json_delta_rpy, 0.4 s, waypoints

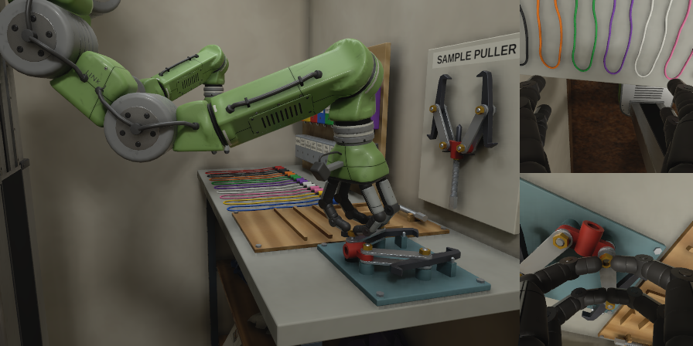R 496 -293 48, 14 5 -99, -37 93 0, 7, tips 18 -11 130, 18 12 131, -18 6 128, -18 -6 128. L 393 355 119, 0 0 -100, 0 -100 0, 126, tips 18 74 147, 18 -74 147, -18 -74 147, -18 74 147. Base. Camera 153 -828 259, 30 94 -18, 95 -31 -1

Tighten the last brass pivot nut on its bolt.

{"right": {"position": {"x": -1.8, "y": -16.3, "z": -1.5}, "rotation": {"roll": 0.0, "pitch": 0.1, "yaw": -54.4}, "grip": 0.00, "thumb": {"thumb_x": 0.0, "thumb_y": 2.0, "thumb_z": -0.9}, "index": {"index_x": 0.0, "index_y": -4.0, "index_z": -1.9}, "middle": {"middle_x": 0.0, "middle_y": 2.0, "middle_z": 1.0}, "ring": {"ring_x": 0.0, "ring_y": -2.0, "ring_z": 1.0}}, "left": {"position": {"x": 0.0, "y": -0.1, "z": 0.1}}}
